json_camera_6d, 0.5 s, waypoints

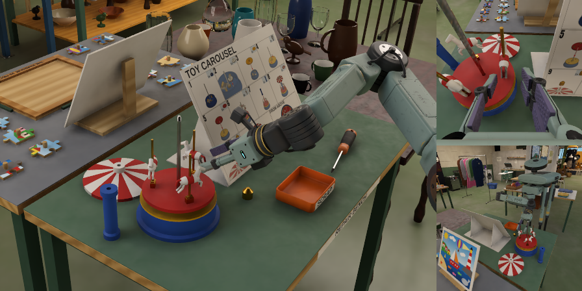R -10 34 1292, -68 28 67, 54 -42 73, 45. Base. Camera 835, 4 -85 -52
{"arm": {"position": [-0.010, 0.034, 1.292], "rotation": [-0.487, -0.863, -0.138, 0.542, -0.422, 0.726], "gripper": 0.045}, "base": [0.000, 0.000, 0.000]}

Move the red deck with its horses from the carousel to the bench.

{"arm": {"position": [-0.046, 0.048, 1.324], "rotation": [-0.478, -0.868, -0.133, 0.549, -0.413, 0.726], "gripper": 0.045}, "base": [0.000, 0.000, 0.000]}
